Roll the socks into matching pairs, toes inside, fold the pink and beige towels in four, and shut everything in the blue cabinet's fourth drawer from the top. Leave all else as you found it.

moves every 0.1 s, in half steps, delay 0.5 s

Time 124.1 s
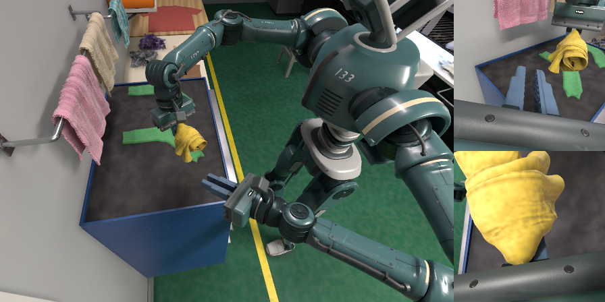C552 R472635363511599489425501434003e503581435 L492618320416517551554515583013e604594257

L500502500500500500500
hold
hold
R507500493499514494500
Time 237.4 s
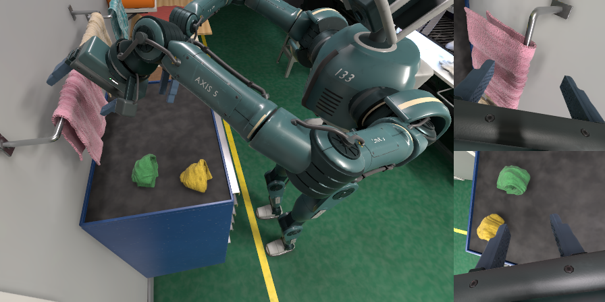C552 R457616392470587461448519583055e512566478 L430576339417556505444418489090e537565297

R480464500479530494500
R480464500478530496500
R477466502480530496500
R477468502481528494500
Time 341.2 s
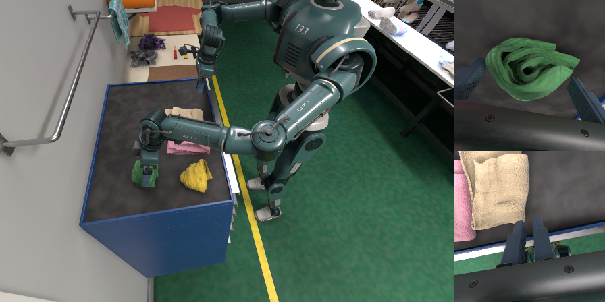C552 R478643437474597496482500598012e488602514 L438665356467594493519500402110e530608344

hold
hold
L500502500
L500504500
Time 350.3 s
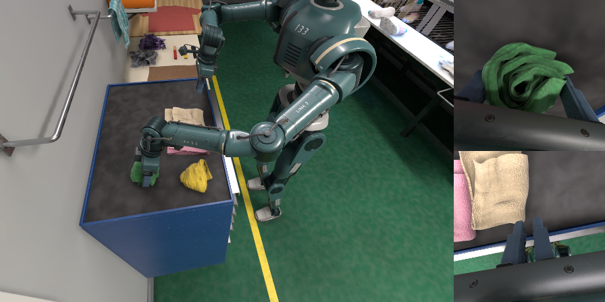C552 R478643437474597496482500598012e488602514 L438670355467594493519500402080e529610345

hold
L500500500500500500497
hold
hold
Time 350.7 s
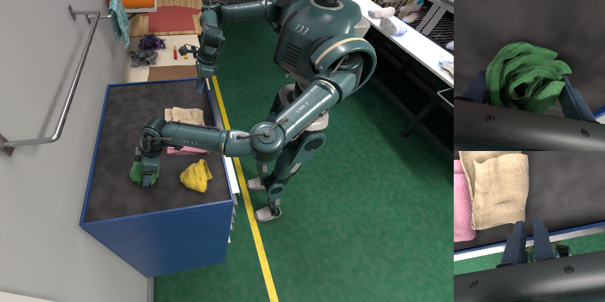C552 R478643437474597496482500598012e488602514 L438670355467594493519500402074e529610345

hold
hold
hold
hold
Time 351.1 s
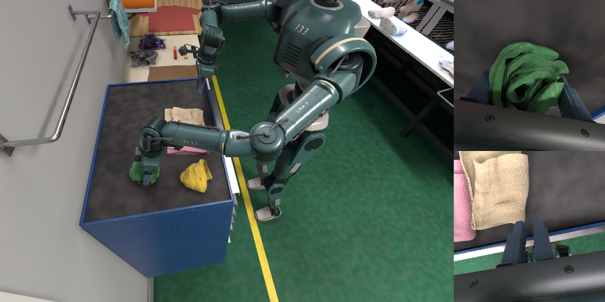C552 R478643437474597496482500598012e488602514 L438670355467594493519500402068e529610345

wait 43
L500500500500500500497
hold
L500500500500500500497
hold
L500500500500500500497
hold
L500500500500500500497
hold
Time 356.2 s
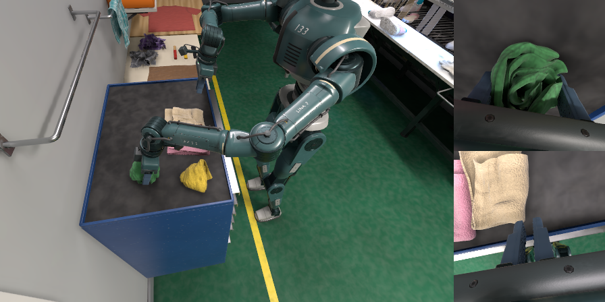C552 R478643437474597496482500598012e488602514 L438670355467594493519500402065e529610345

L500500500500500500497
hold
L500500500500500500497
hold
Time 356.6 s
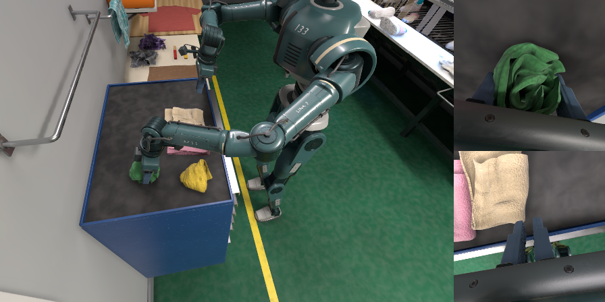C552 R478643437474597496482500598012e488602514 L438669355467594493519500402057e529610345

L500502500500500500497
hold
L500500500500500500497
hold
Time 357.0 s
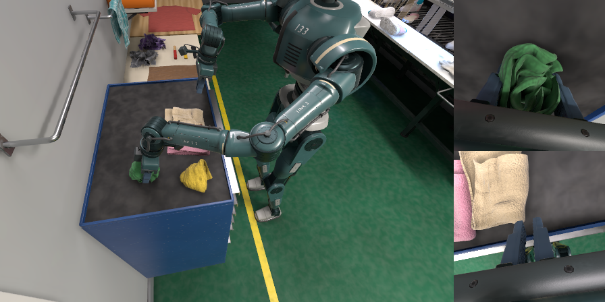C552 R478643437474597496482500598012e488602514 L438669355467594493519500402051e530610345

L500500500500500500497
hold
L500500500500500500497
hold
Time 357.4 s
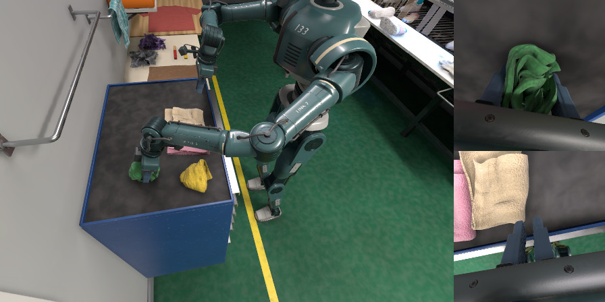C552 R478643437474597496482500598012e488602514 L438670355467594493519500402045e530610345

L500500500500500500497
hold
L500500500500500500497
hold
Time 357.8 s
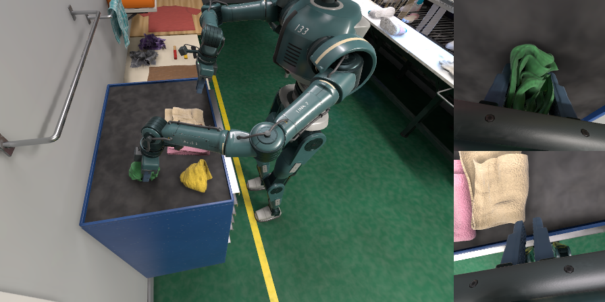C552 R478643437474597496482500598012e488602514 L438670355467594493519500402040e530610345

hold
hold
hold
L500502500500500500497
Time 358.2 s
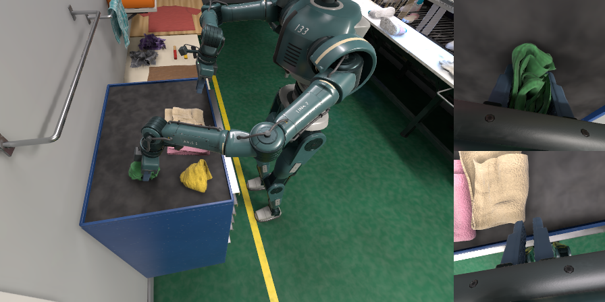C552 R478643437474597496482500598012e488602514 L438670355467594493519500402035e530610345

L500502500500500500508
L500500500500500500497
hold
L500500500500500500497
hold
L500500500500500500497
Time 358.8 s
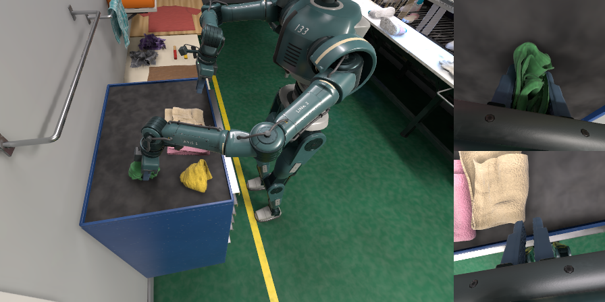C552 R478643437474597496482500598012e488602514 L438670355467594493519500402033e530610344

hold
hold
hold
hold
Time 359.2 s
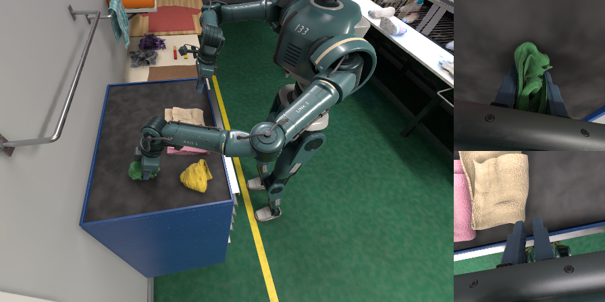C552 R478643437474597496482500598012e488602514 L438669355467594493519500402028e530610344

L500484500
L502466500
L504456501500500500497
L508456500500500500496
L516452503
L522450504
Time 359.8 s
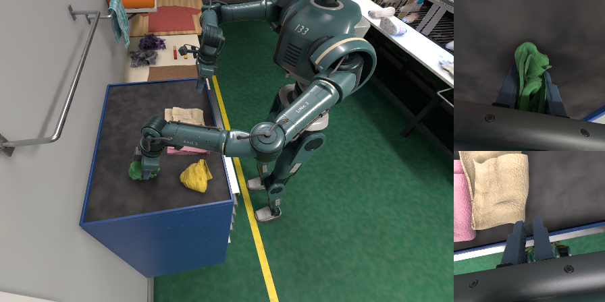C552 R478643437474597496482500598012e488602514 L438669355467594493519500402026e530610344

L533448506
L543448508
L549452507
L553462510
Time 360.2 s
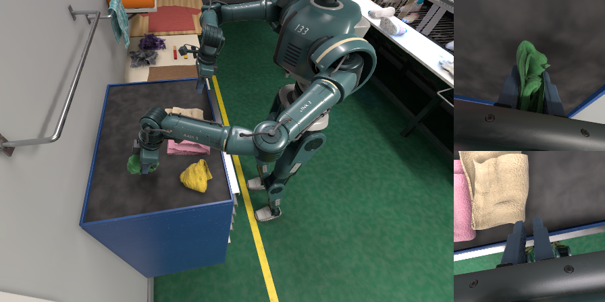C552 R478643437474597496482500598012e488602514 L439660355466594493519500402024e530607342

L557472511e534482470
L559478511
L563482512
L566484515
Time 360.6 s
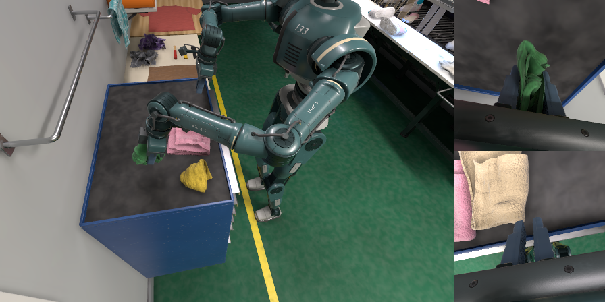C552 R478643437475597496482500598012e488602514 L445650356466594493519500402024e535604336

L573488514
L576490517498502498500
L580492517
L576496517
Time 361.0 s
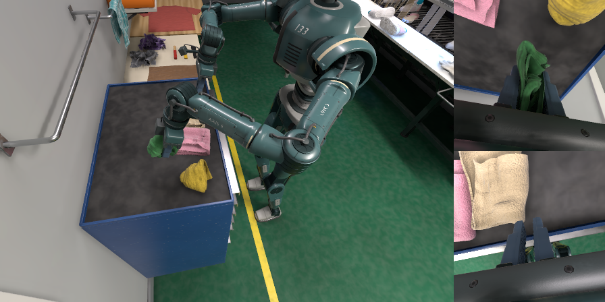C552 R478643437475597496482500598012e488602514 L459642359466594493519500402024e544600330

L551500510
hold
hold
L498500502
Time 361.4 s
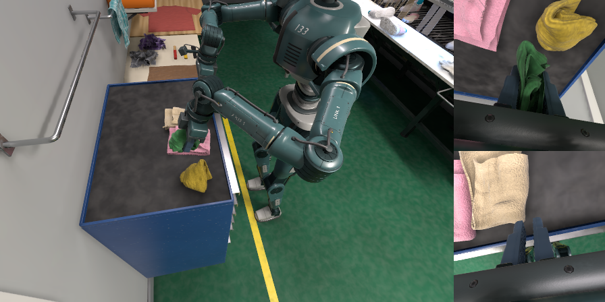C552 R478643437475597496482500598012e488602514 L476639362466594493518499402024e554599324

hold
hold
hold
B498501500
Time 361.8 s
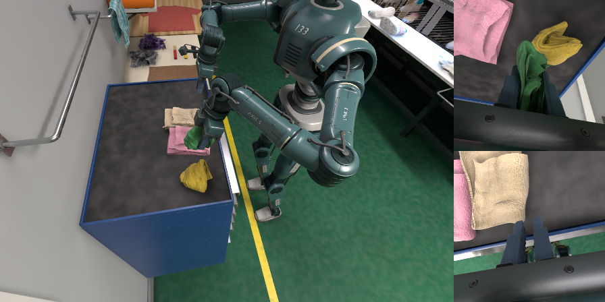C552 R478643437474597496482500598012e488602514 L484639364467594493518500402024e561599321

B496501500
B495502500
B494502500
B493502500
B493503500
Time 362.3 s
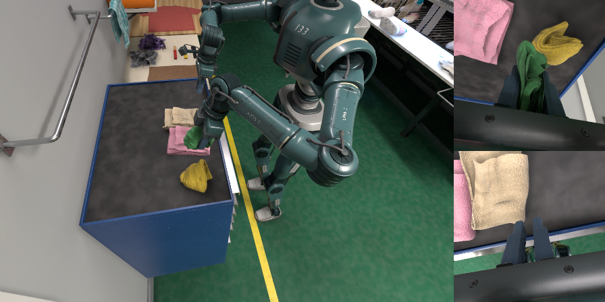C552 R478643437474597496482500598012e488602514 L484639364467594493518500402024e560599321

B492503500
B491503500
B490504500
B490504500
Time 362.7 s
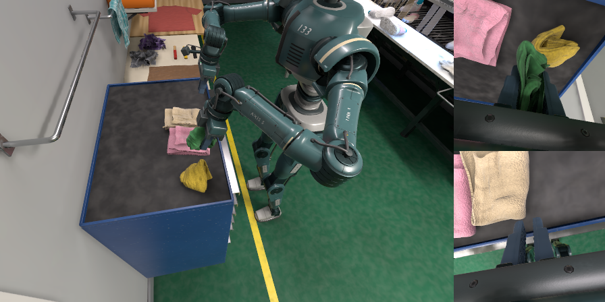C552 R481643437474597496482500598012e490602514 L487639364467594493518500402024e562599321

B491503500
B491503501
B491503501
B491503500
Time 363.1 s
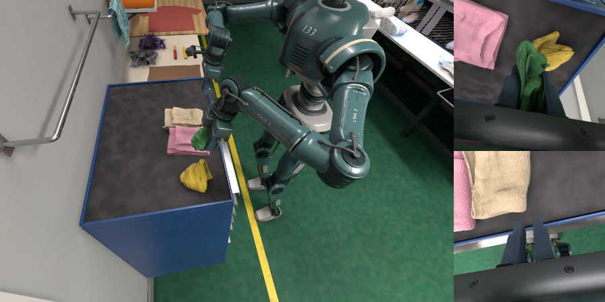C552 R484643436474597496482500598012e494602513 L491639363467594493518500402024e566599320

B492503500
B494503500
B495502500
B496501500
